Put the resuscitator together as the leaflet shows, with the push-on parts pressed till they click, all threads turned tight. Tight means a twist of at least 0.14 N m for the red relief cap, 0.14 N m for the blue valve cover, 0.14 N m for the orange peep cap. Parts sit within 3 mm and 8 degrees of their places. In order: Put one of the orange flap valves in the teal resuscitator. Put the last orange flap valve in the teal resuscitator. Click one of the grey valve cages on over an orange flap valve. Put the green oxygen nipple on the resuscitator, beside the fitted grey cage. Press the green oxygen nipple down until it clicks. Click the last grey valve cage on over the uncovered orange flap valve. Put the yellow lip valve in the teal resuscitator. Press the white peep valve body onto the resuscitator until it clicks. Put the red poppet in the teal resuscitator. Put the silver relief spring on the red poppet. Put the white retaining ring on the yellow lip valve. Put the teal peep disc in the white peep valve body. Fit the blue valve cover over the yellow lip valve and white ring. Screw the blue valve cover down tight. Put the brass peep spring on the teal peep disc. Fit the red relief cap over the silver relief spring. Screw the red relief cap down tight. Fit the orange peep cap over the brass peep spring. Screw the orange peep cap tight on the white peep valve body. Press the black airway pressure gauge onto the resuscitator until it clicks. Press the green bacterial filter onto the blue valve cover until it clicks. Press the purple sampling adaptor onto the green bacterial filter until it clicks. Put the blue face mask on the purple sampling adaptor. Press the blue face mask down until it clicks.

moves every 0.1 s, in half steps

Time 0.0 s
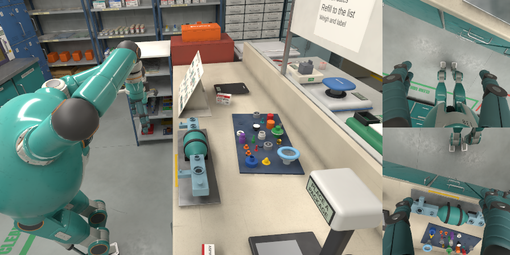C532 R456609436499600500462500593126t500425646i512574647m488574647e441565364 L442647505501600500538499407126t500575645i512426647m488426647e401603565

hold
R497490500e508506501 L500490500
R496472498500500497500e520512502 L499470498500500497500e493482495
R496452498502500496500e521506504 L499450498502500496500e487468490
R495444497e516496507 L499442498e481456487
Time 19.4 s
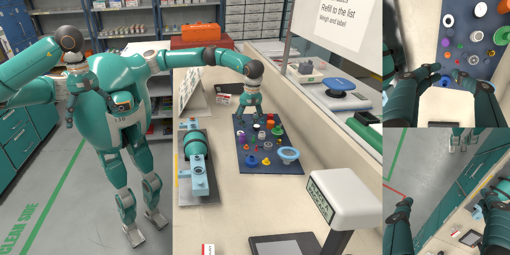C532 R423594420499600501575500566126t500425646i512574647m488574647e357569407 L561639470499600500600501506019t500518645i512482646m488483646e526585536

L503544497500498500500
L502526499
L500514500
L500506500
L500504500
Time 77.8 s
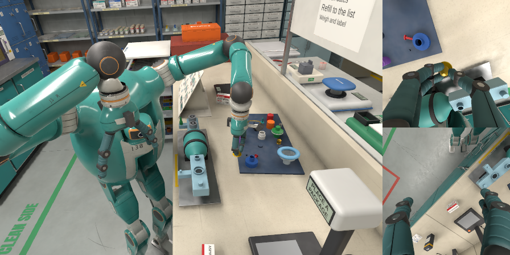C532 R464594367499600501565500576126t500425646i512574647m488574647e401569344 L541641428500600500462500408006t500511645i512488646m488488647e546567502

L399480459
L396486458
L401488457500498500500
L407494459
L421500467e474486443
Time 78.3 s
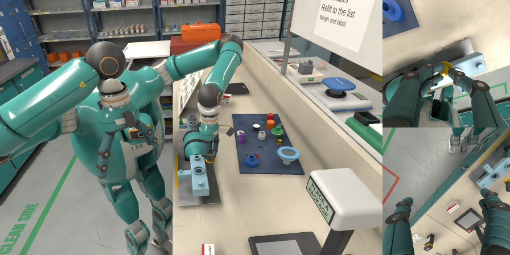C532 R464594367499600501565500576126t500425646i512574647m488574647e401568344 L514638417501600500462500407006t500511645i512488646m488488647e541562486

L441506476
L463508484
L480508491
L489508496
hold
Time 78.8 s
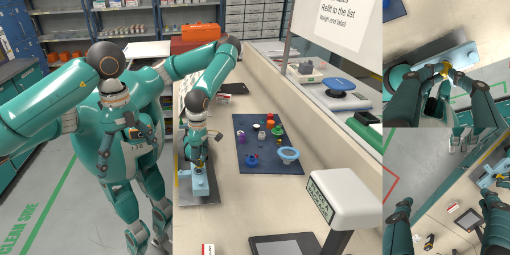C532 R464594367499600501565500576126t500425646i512574647m488574647e401569344 L507639414500600500462500407006t500511645i512488646m488488647e537562478

L500504500
hold
hold
hold
L499506498502500499500
L497512497504500499500
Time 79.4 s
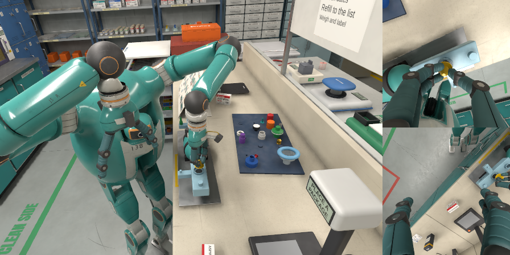C532 R464594367499600501565500576126t500425646i512574647m488574647e401569344 L507640413500600500462500407006t500511645i512488646m488488647e537562478

L497518497
L499520498504500499500
L500518500
L500516500
L499514498
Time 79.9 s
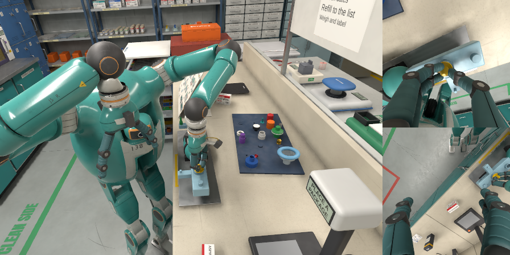C532 R464594367499600501565500576126t500425646i512574647m488574647e401569344 L506645413501600503463503407006t500511645i512488646m488488647e537564475

L500512500
Lt500493497m500508497
L503506500
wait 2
L503504500t500497499i500502499m500504498
L503502500500498500500t500499500i500501500m500501500
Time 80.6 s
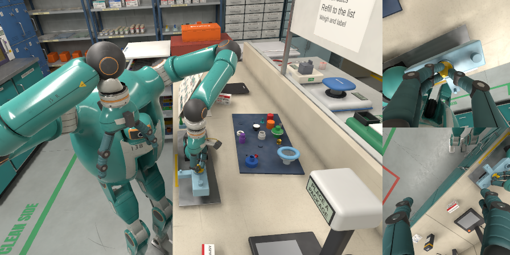C532 R464594367499600501565500576126t500425646i512574647m488574647e401569344 L506646413501600503463503407006t500511645i512489646m488488647e537565475

Lt500501500i500498500m500498500
Lt500503500i500497500m500497500
Lt500504500i500495500m500496500
Lt500506500i500494501m500496500
Lm500496500
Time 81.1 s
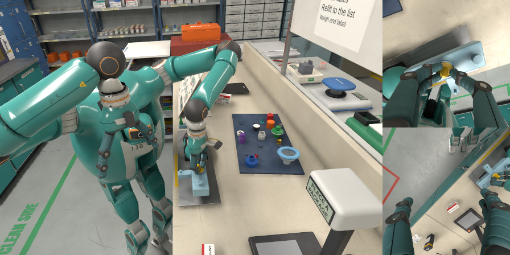C532 R464594367499600501565500576126t500425646i512574647m488574647e401569344 L506646413501600503463503407015t500516645i512484646m488483647e537565475

Li500498501m500499500
hold
R500500500 Lt500501500
Lt500503500i500497500m500498500
L500500500500498500500
L500498500
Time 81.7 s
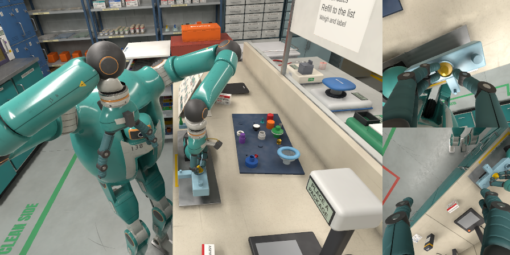C532 R464594367499600501565500576126t500425646i512574647m488574647e401569344 L506646413501600503464503407024t500521645i512480647m488480647e537565475

hold
hold
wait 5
L500486500498500501500
L505470506496500501500
L528460528496500501500
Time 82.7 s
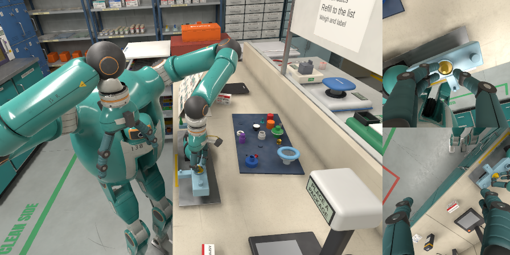C532 R464594367499600501565500576126t500425646i512574647m488574647e401569344 L507643413501600502464502407025t500521645i512479647m488480647e537563477

L555462551t500504500i500497500m500496500
L571476568498500501500i500496500e528488594
L581490576e525496601
L582500578m500498500e523506600
L583504579t500501500e517512600
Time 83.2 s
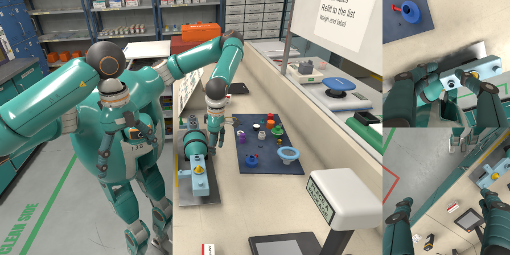C532 R464594367499600501565500576126t500425646i512574647m488574647e401569344 L523637429500600500464500407032t500525645i512476647m488476647e544562501

L580508579e510516595
L582508578e502512591
L582512578
L580516579
L582516578
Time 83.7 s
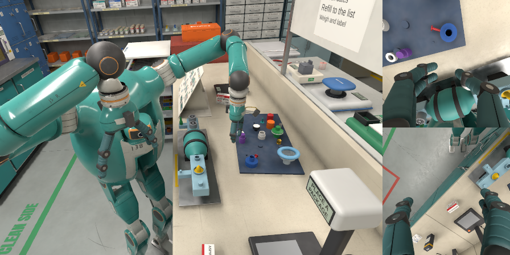C532 R464594367499600501565500576126t500425646i512574647m488574647e401569344 L546640453500600500464500407034t500526645i512475647m488475647e544566526

L582518578500498500500
L581520576
L581520576
L581524576e486508543
L579526575
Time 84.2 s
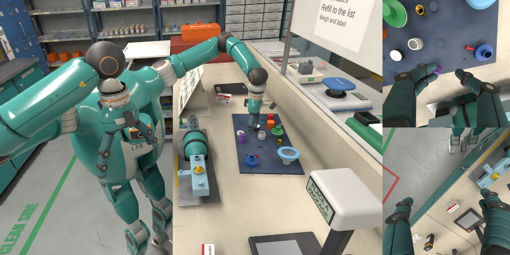C532 R464594367499600501565500576126t500425646i512574647m488574647e401569344 L566645472500600500465500406034t500526645i512475647m488475647e541571541

L571526568
L562526560
L547524544
L528520528
L514514514
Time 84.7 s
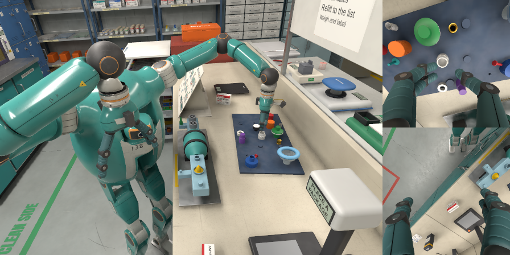C532 R464594367499600501565500576126t500425646i512574647m488574647e401569344 L582652488500600500465500406034t500526645i512475647m488475647e539574546

L508510506
L504506502
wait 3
L500500500
hold
hold
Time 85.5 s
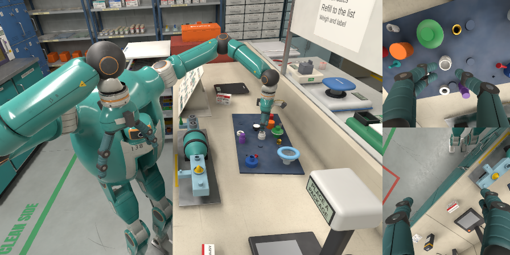C532 R464594367499600501565500576126t500425646i512574647m488574647e401569344 L583654489500600500465500406034t500526645i512475647m488475647e540574546

L500510500
L498522501
L500534503
L501540502t500496500i500505500m500505500
L500536500t500495500i500506500m500506500
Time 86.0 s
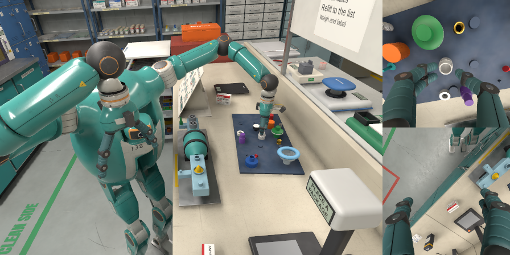C532 R464594367499600501565500576126t500425646i512574647m488574647e401569344 L583660490500600500465500406032t500525645i512476647m488476647e541576545

L500528500t500495500i500506500m500506500
L500514500t500495500i500506500m500506500
Lt500495500i500506500m500506500
Lt500498499i500503499m500503499
Lt500492497i500507497m500507497
Lt500486494i500511495m500511495
